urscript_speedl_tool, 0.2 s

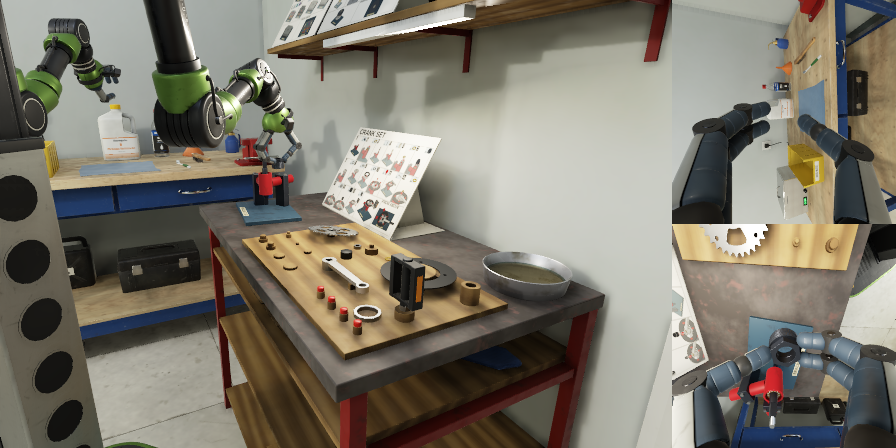R -161 184 1156, -4 100 -1, -81 -3 -59, 24, tips 0 -20 128, 12 21 131, -12 21 131. L -724 -19 1403, -4 30 95, 1 95 -30, 30, tips 0 24 145, 12 -23 146, -12 -23 146. Base. Camera 1223, 0 30 95, 100 -1 0

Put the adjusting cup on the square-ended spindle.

speedl(in_tool([-0.173, -0.044, -0.060, -0.04, 0.02, -0.71]), a=5) # right
rq_move(236) # right
set_thumb([0.000, 0.000, 0.005]) # right
set_index([0.000, 0.000, 0.000]) # right
set_middle([0.000, -0.006, -0.002]) # right
speedl(in_tool([0.000, 0.000, 0.000, 0.00, 0.00, 0.00]), a=5) # left
rq_move(194) # left
set_thumb([0.000, 0.000, 0.000]) # left
set_index([0.000, 0.000, 0.000]) # left
set_middle([0.000, 0.000, 0.000]) # left
set_base([0.000, 0.000, 0.00])
